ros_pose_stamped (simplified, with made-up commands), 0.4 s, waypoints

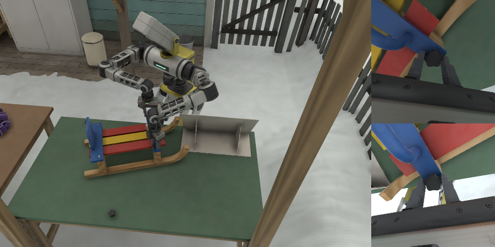R 320 74 167, 0 0 -100, 55 -83 0, 33. L 475 259 166, 0 0 -100, 25 97 0, 33. Base. Camera 1221 980 1318, -59 -42 -69, -60 80 2
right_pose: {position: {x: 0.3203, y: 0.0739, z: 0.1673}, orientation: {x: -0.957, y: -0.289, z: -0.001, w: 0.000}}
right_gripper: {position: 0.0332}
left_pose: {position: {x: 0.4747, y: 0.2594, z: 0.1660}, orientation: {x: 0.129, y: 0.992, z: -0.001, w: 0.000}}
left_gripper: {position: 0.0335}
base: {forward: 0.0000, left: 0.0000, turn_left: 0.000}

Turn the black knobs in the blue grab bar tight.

right_pose: {position: {x: 0.3204, y: 0.0735, z: 0.1682}, orientation: {x: -0.987, y: 0.163, z: -0.001, w: 0.001}}
right_gripper: {position: 0.0284}
left_pose: {position: {x: 0.4740, y: 0.2603, z: 0.1659}, orientation: {x: 0.549, y: 0.836, z: -0.002, w: 0.000}}
left_gripper: {position: 0.0285}
base: {forward: -0.0001, left: 0.0000, turn_left: 0.000}
